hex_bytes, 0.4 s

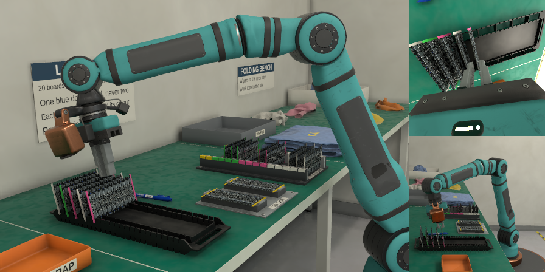R -233 288 1028, 21 97 -13, 82 -25 -52, 14. Camera 407, -1 20 98, 100 3 0

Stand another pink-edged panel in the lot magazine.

7FE7FB948800800800E06
